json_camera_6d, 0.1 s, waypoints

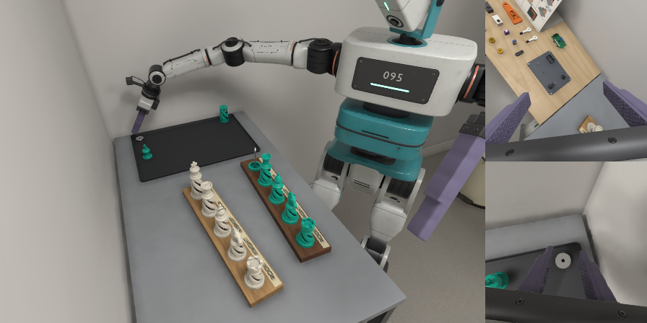R -446 -144 1227, -49 70 52, -4 -62 79, 45. L 261 98 331, -41 89 21, -91 -39 -13, 128. Camera 1506, -1 -79 -62
{"right": {"position": [-0.446, -0.144, 1.227], "rotation": [-0.871, -0.362, -0.331, -0.043, -0.617, 0.786], "gripper": 0.045}, "left": {"position": [0.261, 0.098, 0.331], "rotation": [0.033, 0.244, -0.969, -0.912, -0.390, -0.130], "gripper": 0.128}}

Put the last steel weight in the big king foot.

{"right": {"position": [-0.445, -0.120, 1.242], "rotation": [-0.872, -0.355, -0.336, -0.050, -0.618, 0.785], "gripper": 0.045}, "left": {"position": [0.260, 0.099, 0.330], "rotation": [0.033, 0.245, -0.969, -0.912, -0.390, -0.130], "gripper": 0.128}}
